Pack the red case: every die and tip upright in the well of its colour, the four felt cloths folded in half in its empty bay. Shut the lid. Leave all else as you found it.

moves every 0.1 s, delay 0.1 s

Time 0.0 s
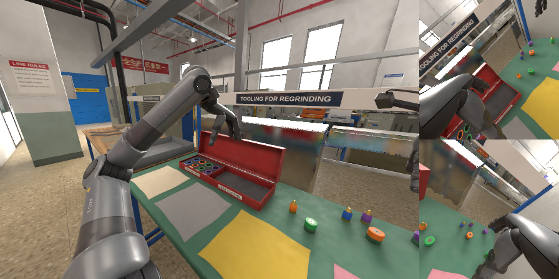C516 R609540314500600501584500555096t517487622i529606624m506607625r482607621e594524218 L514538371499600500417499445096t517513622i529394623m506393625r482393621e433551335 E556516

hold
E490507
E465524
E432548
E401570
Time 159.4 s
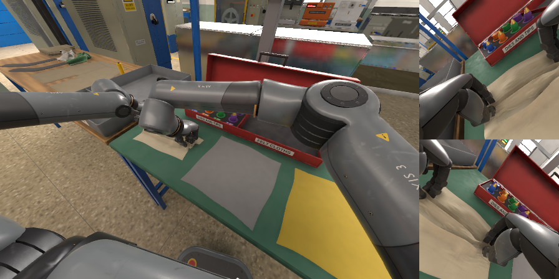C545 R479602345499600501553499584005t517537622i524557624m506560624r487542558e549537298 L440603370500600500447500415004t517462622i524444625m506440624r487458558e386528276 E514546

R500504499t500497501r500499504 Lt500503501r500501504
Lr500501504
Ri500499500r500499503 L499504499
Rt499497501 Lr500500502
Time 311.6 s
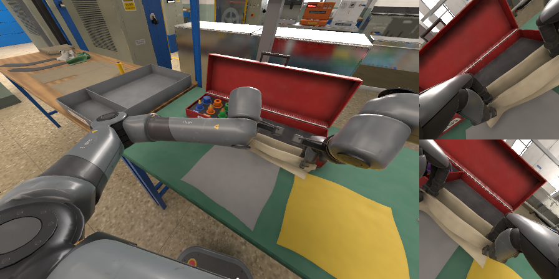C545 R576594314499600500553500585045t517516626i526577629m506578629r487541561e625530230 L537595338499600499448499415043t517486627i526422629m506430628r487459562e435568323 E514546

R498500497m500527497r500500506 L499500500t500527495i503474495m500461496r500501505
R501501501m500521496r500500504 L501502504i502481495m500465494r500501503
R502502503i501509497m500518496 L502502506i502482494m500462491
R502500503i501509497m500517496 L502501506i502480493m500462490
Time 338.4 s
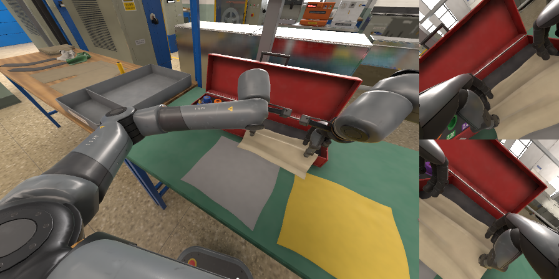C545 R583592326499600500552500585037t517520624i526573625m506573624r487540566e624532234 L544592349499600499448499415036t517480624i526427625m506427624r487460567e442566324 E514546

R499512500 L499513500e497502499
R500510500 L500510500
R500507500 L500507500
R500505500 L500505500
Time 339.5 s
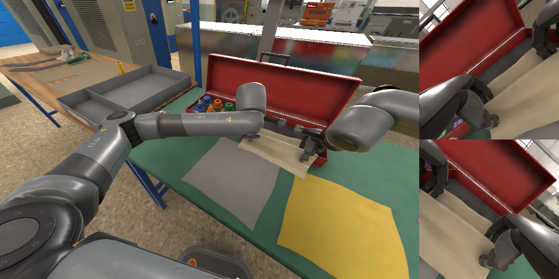C545 R583597326499600500552500585036t517521624i526573625m506573624r487540566e625533235 L544598349499600499448499415036t517480624i526427625m506427624r487460567e441568324 E514546

R500501500 L500497500
R500502499t500506500i499494500m500495500 L500496500
R500503499t500505500i499494500m500495500 L500496499
R500503500t500505500i499494500m500495500 L500496499
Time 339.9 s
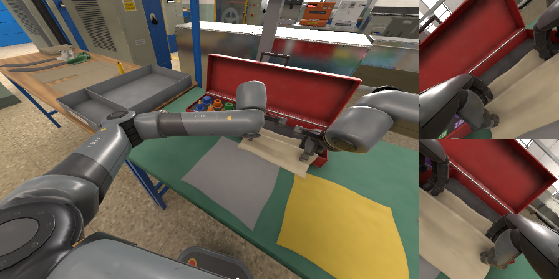C545 R583598326499600500552500585020t517528624i525564625m506566624r487540566e625533235 L544596349499600499448499415034t517479624i526428625m506428624r487460567e441568324 E514546

R499502500t500505500i499494500m500495500 L500496500
R500501500t500505500i499494500m500495500 L500497500
Rt500506500i499494500m500495500
Rt500506499i499493499m500495500
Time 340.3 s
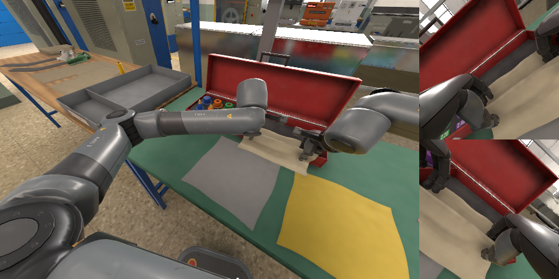C545 R583599326499600500552500585010t517533624i524558625m506561625r487540566e625533235 L544595349499600499448499415034t517479624i526428625m506428624r487460567e441567324 E514546

Rt500506499i499493499m500495500
R500500500t500507499i499493499m500495500
Rt500502500i500495500m500495500
Rt500502499i500498499m500495500
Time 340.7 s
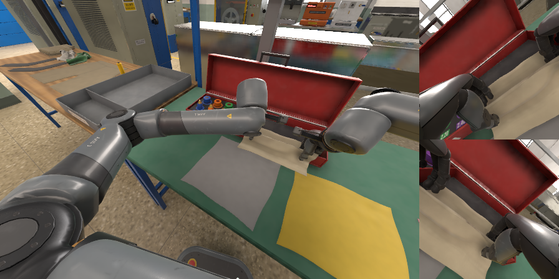C545 R583598326499600501552500585005t517534625i524556626m506556625r487540566e625533235 L544595349499600499448499415034t517479624i526428625m506428624r487460567e442567324 E514546

Ri500498498m500494499
Rm500493499
Rt500505499i500494498m500497498
Rt501508499i499493499m500496498r500501499
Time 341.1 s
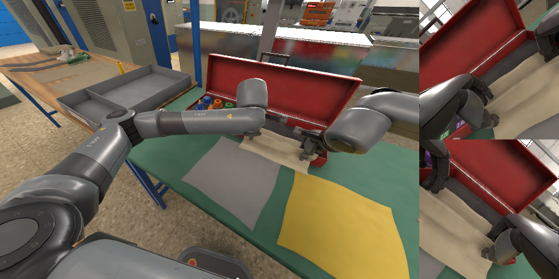C545 R583598326499600501552500585005t516533624i524555626m506555626r487540566e625533235 L544595349499600499448499415034t517479624i526428625m506428624r487460567e441567324 E514546

Rr500501498
Rt501507498m500496498r500500497
Rt501508498i499493498r500500497
Rm500495498
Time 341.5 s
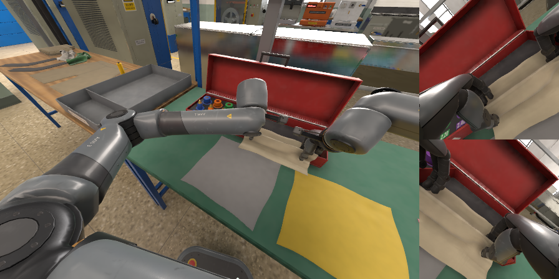C545 R583598326499600501552500585005t517533625i524554626m506555626r487540563e625533235 L544595349499600499448499415034t517479624i526428625m506428624r487460567e442567324 E514546

hold
Rm500496498
Lt500497500
Lt500498500
hold
Lt500498500
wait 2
Lt501498500
hold
Lt501498500
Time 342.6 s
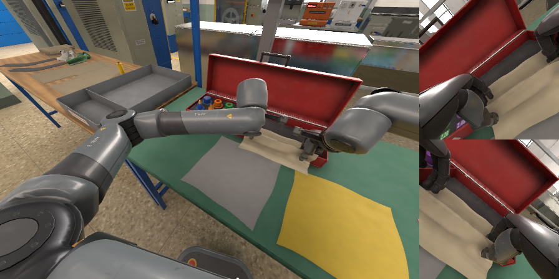C545 R583598326499600501552500585005t516533625i524553626m506554625r487541562e625533235 L544595349499600499448499415029t518474624i526428625m506428624r487460567e442567324 E514546

Lt500498500
Lt500498500
Lt500498500
Lt500498500
Lt500498500
Lt500498500
Lt500498500
Lt501498500
Lt501498500
Lt501498500
Lt500498500
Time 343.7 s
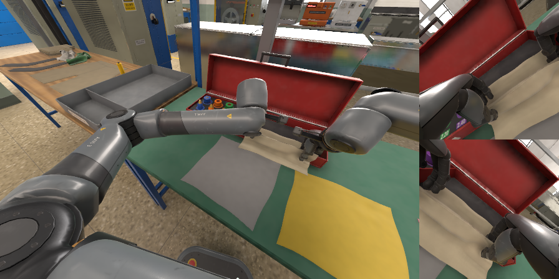C545 R583598326499600500552500585005t516533625i524553626m506554625r487541562e625533235 L544595349499600499448499415023t518468624i526428625m506428624r487460567e442567324 E514546

Lt500497500
hold
Lt500497499
Lt501496499
hold
Lt501497500
hold
hold
Lt500496499
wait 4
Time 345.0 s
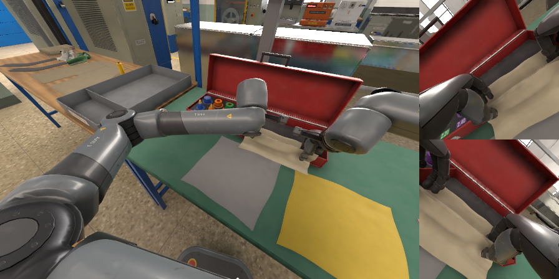C545 R583598326499600501552500585005t516533625i524553626m506554625r487541562e625533236 L544595349499600499448499415022t519466624i526428625m506428624r487460567e442567324 E514546

hold
hold
hold
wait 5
Lt501496499
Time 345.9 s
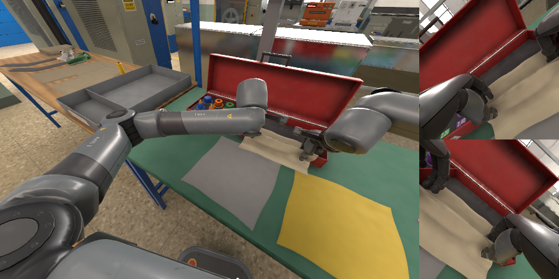C545 R583598326499600501552500585005t516533625i524553626m506554625r487541562e625533236 L544595349499600499448499415022t519466624i526428625m506428624r487460567e442567324 E514546

hold
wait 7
L500499501
L500499502
L501500502
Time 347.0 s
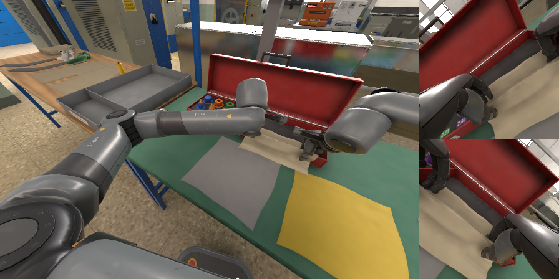C545 R583598326499600500552500585005t516533625i524554626m506554625r487541562e625533236 L544595349499600499448499415021t519466624i526428625m506428624r487460567e442567324 E514546

L501500502
L501500502
Lt500496499
Lt500496499
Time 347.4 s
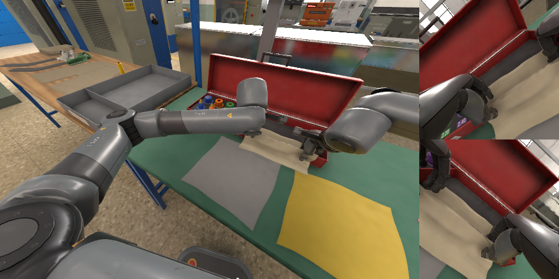C545 R583598326499600501552500585005t517533625i524554626m506554625r487541562e625533236 L544595349499600499448499415023t519467624i526428625m506428624r487460567e442567324 E514546

hold
hold
hold
hold
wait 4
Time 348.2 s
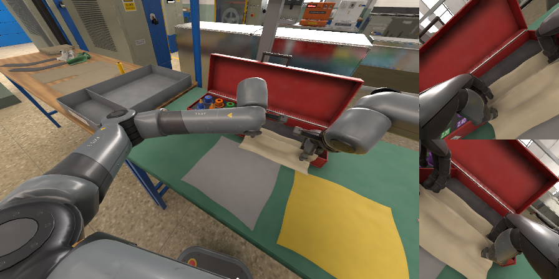C545 R583598326499600501552500585005t517533625i524554626m506554625r487541562e625533236 L544595349499600499448499415022t519467624i526428625m506428624r487460567e442567324 E514546

hold
hold
hold
hold
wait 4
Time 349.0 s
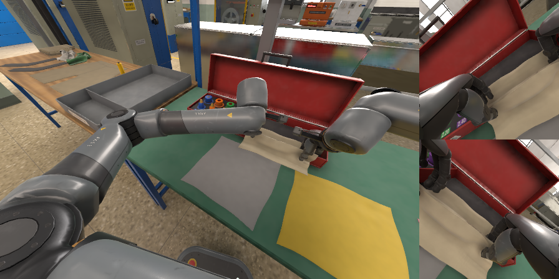C545 R583598326499600501552500585005t517533625i524554626m506554625r487541562e625533236 L544595349499600499448499415022t519467624i526428625m506428624r487460567e442567324 E514546

hold
hold
hold
hold
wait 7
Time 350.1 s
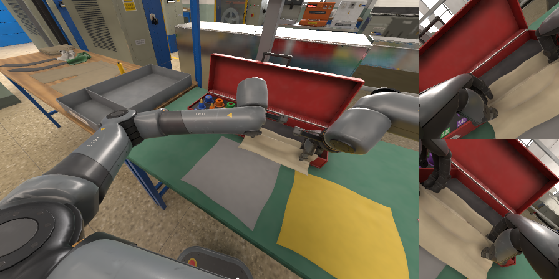C545 R583598326499600500552500585005t517533625i524554626m506554625r487541562e625533236 L544595349499600499448499415022t519466624i526428625m506428624r487460567e442567324 E514546

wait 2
L500501500
L500502500
L500503500
L500504500
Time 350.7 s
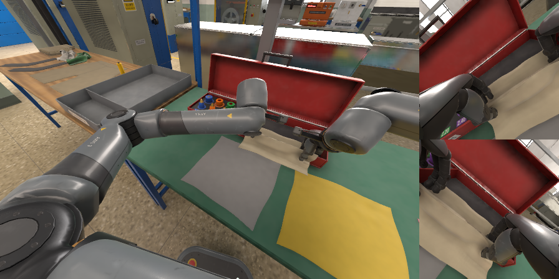C545 R583598326499600500552500585005t517533625i524554626m506554625r487541562e625533236 L544596349499600499448499415021t519466624i526428625m506428624r487460567e442567324 E514546

L500504500
L500505501t500497499
L500505501t500497499
L500506500
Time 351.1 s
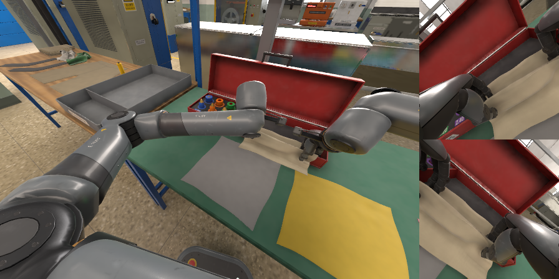C545 R583598326499600500552500585005t517533625i524554626m506554625r487541562e625533236 L544598349499600499448499415021t519465624i526428625m506428624r487460567e441568324 E514546

L500505500
L500504501
L500504501
L500504500
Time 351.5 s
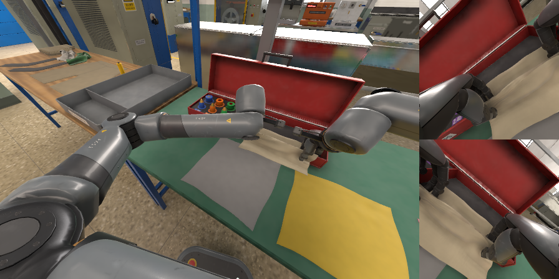C545 R583598326499600500552500585005t517533625i524554626m506554625r487541562e625533236 L544600349499600499448499415021t519465624i526428625m506428624r487460567e441569324 E514546

L501504500
L501503500
hold
hold
Li500501500m500501500
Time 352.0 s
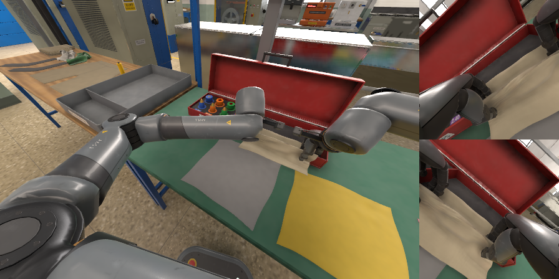C545 R583598326499600500552500585005t517533625i524554626m506554625r487541562e625533236 L544600349500600499448499415019t519465623i526428625m506429624r487460567e441570324 E514546

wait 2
L500501501i500501500m500501500
hold
Li500501500m500501500
Li500501500m500501500
hold
Li500501500m500501500
hold
Li500501500m500501500
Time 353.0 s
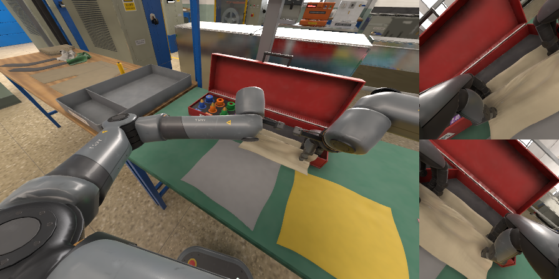C545 R583598326499600501552500585005t517533625i524554626m506554625r487541562e625533236 L544600349500600499448499415016t519464623i526431624m506432624r487460567e441570324 E514546

hold
Li500501500m500501500
hold
Li500501500m500501500
Lm500501500
Li500501500
Lm500501500
Li500501500m500501500
Lm500501500
Li500501500m500501500
Lm500501500
Li500501500m500501500
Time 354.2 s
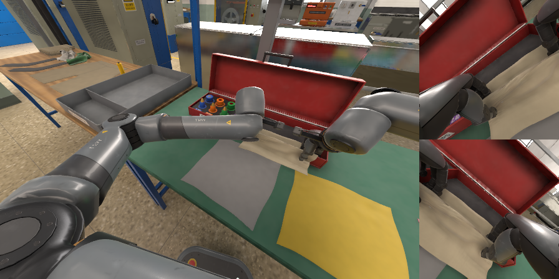C545 R583598326499600500552500585005t517533625i524554626m506554625r487541562e625533236 L544600349500600499448499415013t519464623i525434624m506435624r487460567e441570324 E514546

Lm500501500
Li500501500m500501500
Lm500501500
Li500501500m500502500
hold
Li500501500
Lm500502499
Lt500499500i500501500
hold
Li500501500m500501500
Lm500501500
Li500501500
Li500501500m500501500
hold
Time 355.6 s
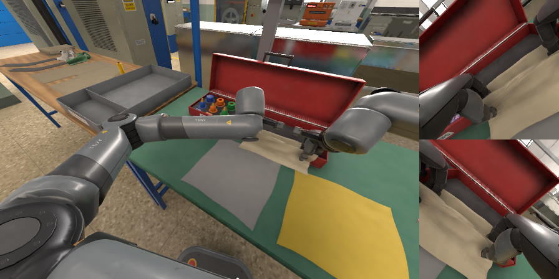C545 R583598326499600500552500585005t517533625i524554626m506554625r487541562e625533236 L544601349500600499448499415008t519464623i525438624m506440623r487460567e441570323 E514546

Li500501500m500502500
Li500502500
hold
Lm500502499
Li500502499
Li500502499
hold
Li500501500
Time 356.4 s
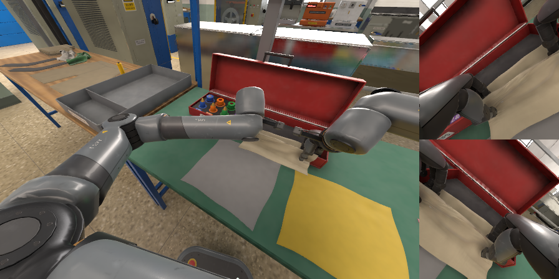C545 R583598326499600500552500585005t517533625i524554626m506554625r487541562e625533236 L544601349500600499448499415007t519464624i525441624m506440623r487460567e441570323 E514546

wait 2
Li500502499
hold
Li500501500
Li500501500
hold
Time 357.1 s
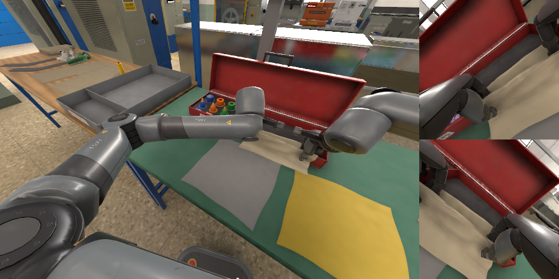C545 R583598326499600500552500585005t517533625i524554626m506554625r487541562e625533235 L544601349500600499448499415007t519464624i525441624m506440623r487460567e441570324 E514546

hold
hold
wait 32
Rt501510497i499493497m500496498 Lt498498500i500500501m500500502
Rt501514496i499491497m500494498r500501498 Lt498496500i500501501m500502502
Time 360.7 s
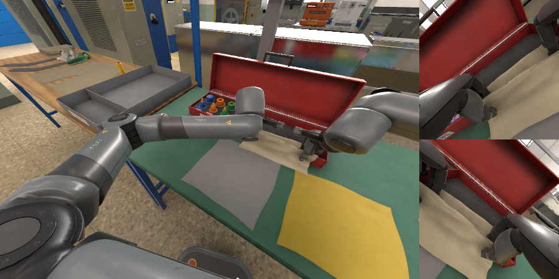C545 R583598326499600500552500585005t517532625i524553626m506553625r487541562e625533235 L544601349500600499448499415007t519464624i525441624m506440623r487460567e441570324 E514546

Rt501516495i499490496m500494497r500500497 L500499500i500502501m500503501
Rr500500497 Lt499495500i500504500m500505500
Rm500494497r500501497 Lt500494499i499506499m500507499
Rr500501498 Lt500498499i499507499m500507499
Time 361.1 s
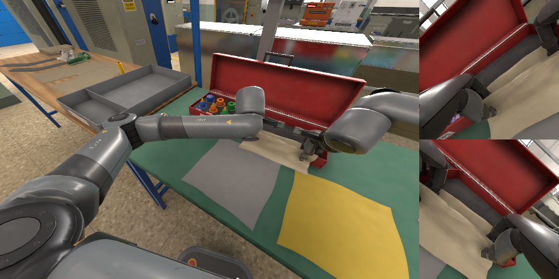C545 R583598326499600500552500585004t517533625i524553626m506553625r487541559e625533236 L544600349500600499448499415006t517463625i525441625m506440626r487460567e441570324 E514546

Rr500501498 Lm500502499
Rr500501498 Lt501492498i500503499m500505498r500500499
Lt501487497i500505498m500506497r500500498
L499501499t502484495i499507497m500508496r500500497
Lr500500497
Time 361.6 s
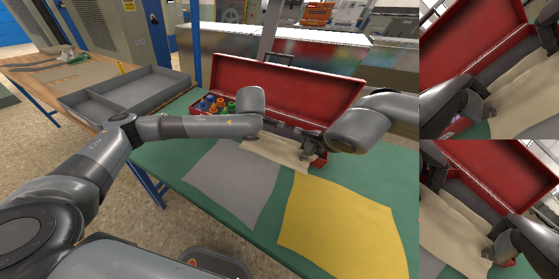C545 R583598326499600500552500585004t517533625i524553626m506553625r486543556e625533236 L544600349500600499448499415005t516463625i524442626m506441626r487460566e441570324 E514546

Lr500500497
Lr500500497
Lr500500497
Lr500500497
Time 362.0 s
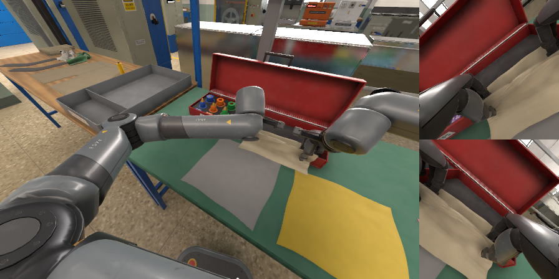C545 R583598326499600500552500585004t517533625i524553626m506553625r486543556e625533236 L544600349500600499448499415005t516463624i524442625m506440626r487460561e441570324 E514546

Lr500500497
hold
Lr500499498
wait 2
Lr500499499
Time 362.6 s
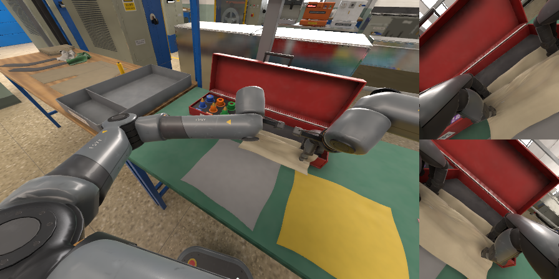C545 R583598326499600500552500585004t517532625i524553626m506553625r486543556e625533236 L544600349500600499448499415005t516463624i524442625m506440626r487458557e441570324 E514546

hold
Lr500499499
Lr500499499
L499501499
L498501498
R499500499 L498501496
L497501496
L497500495
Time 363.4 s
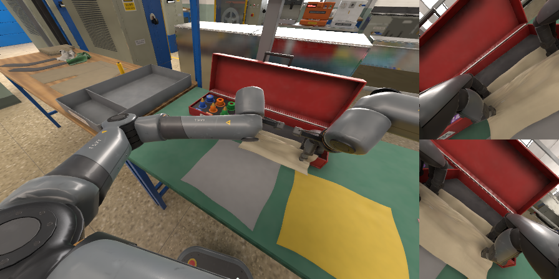C545 R583598326499600500552500585004t516532625i524553626m506553625r486543556e625533235 L544600349500600500448499415005t516462624i525441626m506439626r486457556e440570323 E514546

L497500495
L497501495
L497501495
hold
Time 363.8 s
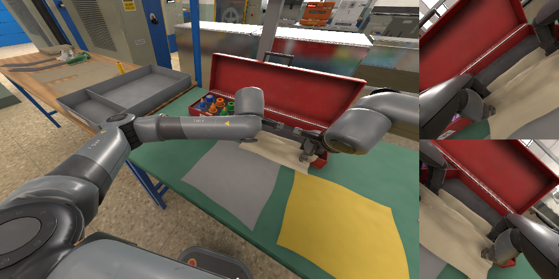C545 R583598326499600500552500585004t516532625i524553625m506552625r486543556e625533235 L543600348500600500448500415005t516460623i525439626m506437627r486457556e440570323 E514546

R500500500 L498501496
hold
hold
hold
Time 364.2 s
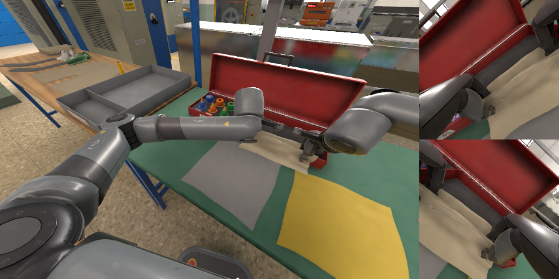C545 R583598325499600500552500585004t516532625i524552625m506552625r486543556e625533235 L543600348500600500448500415005t516460623i525439626m506437627r486457556e440570323 E514546

hold
L499501498
R500499500t501515496i499492497 L499501499t501490497i499510497m500512496
Rt501514496m500496498 L499500500t501492498i499509497m500511496
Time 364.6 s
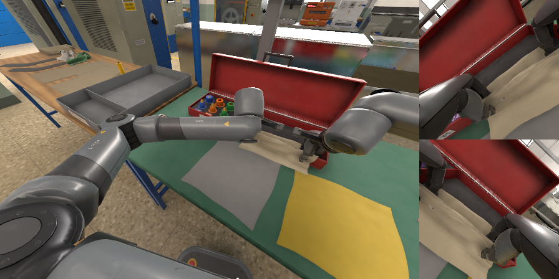C545 R583598325499600500552500585004t516532625i524552625m506552625r486543556e625533235 L543600348500600500448500415005t516460623i525439626m506437627r486457556e440570323 E514546

R500498500t501513497i499493498r500500501 L500499500t501492498m500510496r500500501
R500496500t501512497m500497499 L500497501t501492498i499508498
R500495500r500499502 L500495501t501492498m500508497r500501502
R499494499t501511497r500499502 L500494501t501492498i499506498r500501502
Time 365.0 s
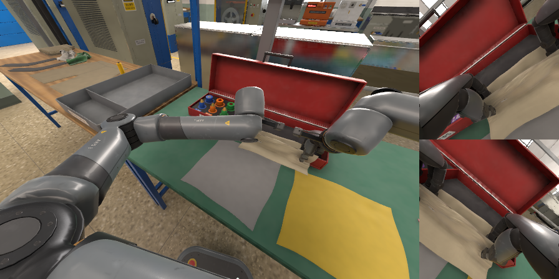C545 R583598325499600500553500585005t516531625i524552625m506552625r486543557e625533235 L543599348499600499448499415006t516462624i525441626m506440626r486457557e440569323 E514546

R499494499r500499502 L500493501r500501502
R499494499i499494498 L500493500
R499494500r500500501 L500494500r500500501
R499495500r500500501 L500494500t502491497r500500501
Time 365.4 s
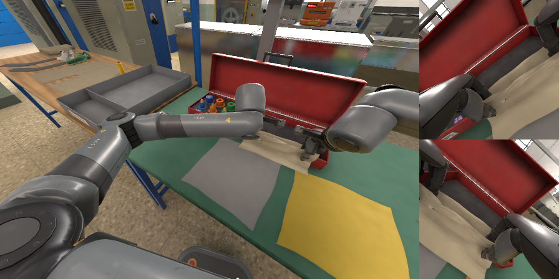C545 R583596325499600500553500585005t516531625i524552626m506552625r487542559e625533234 L544597348499600499448499415006t516464625i524442625m506441626r487458559e441569324 E514546

R500495500t501511498 L500494500
R500495500m500498499r500500501 L500494500r500500501
R500494500 L500494500
R500494500 L500494500
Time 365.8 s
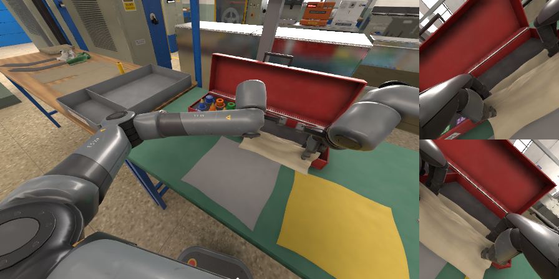C545 R583594325499600500552500585005t516531625i524552625m506552625r487542560e625532234 L544595348499600499448499415006t516464625i524443625m506442626r487458560e441568324 E514546

R500495500m500497499 L500494500
R500494500 L500494500
R500495499 L500494500
R500495499 L500495500
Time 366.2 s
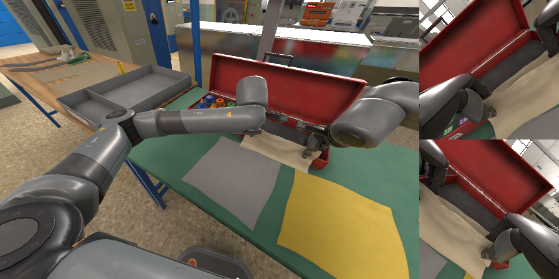C545 R583592325499600501553500585005t516531625i524552625m506552625r487542560e625532234 L544593348499600499448499415006t516465625i524443625m506442626r487458560e441567324 E514546

R500496500 L500495500
R500497500 L500497500
R500497500 L500496500
Ri500496499
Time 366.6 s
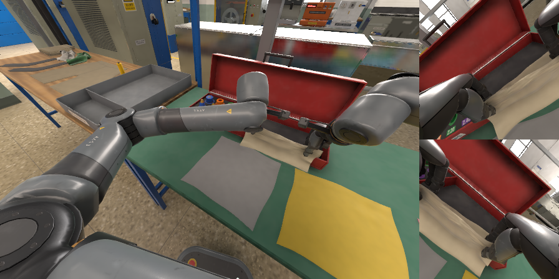C545 R583590325499600500552500585000t516533625i524549625m506551625r487542560e625531233 L544591348499600499448499415000t517461624i524445624m506444624r487458560e442566324 E514546

R500499500t501509498
hold
hold
Rt501510497i500495498m500497498r500499501 Lt501493498r500501501
R500499500t502515495i499492497m500494497 L500499500t501488497i500505499m500505498
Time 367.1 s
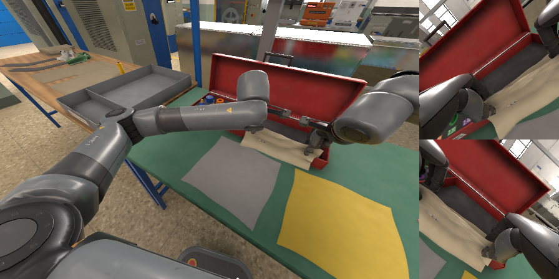C545 R583590325499600500552500585000t516534625i524550625m506551625r487541561e625531233 L544591348499600499448499415000t517460624i524445624m506444624r487458561e442566324 E514546

Rt502520493i499489496m500492496r500500499 Lt502483494i499507498m500507497r500500499
R500498500t502520493r500500497 L500498500t502483494i499508497r500500497
R500498500 L500498500m500507497
R500497500t502521493r500501498 L500497500r500499497
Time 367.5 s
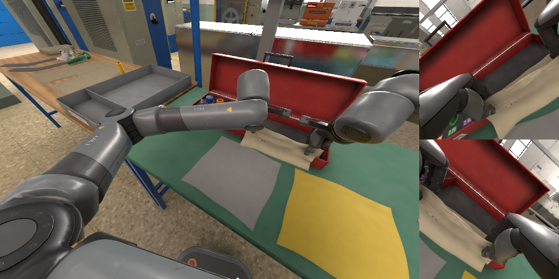C545 R583589325499600500552500585000t516534625i524549624m506550624r487541559e624531233 L544590348499600499448499415000t516459624i524444625m506445624r487459559e442566324 E514546

R500497500r500501498 L500497500
R500497500 L500496500
R500496500r500501499 L500496500r500499499
R500494500 L500494500
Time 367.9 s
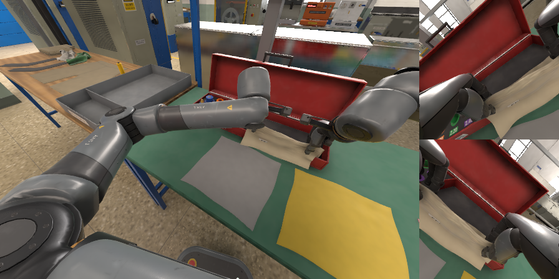C545 R583587325499600500552500585000t516534625i524549624m506550624r486542557e624531233 L544588349499600499448499415000t516459624i524444625m506445624r486457557e442565325 E514546

R500492500 L500493499
R500491499 L500491499e499494501
R500489499 L500488500e501490502
R500486500e498495499 L500486500
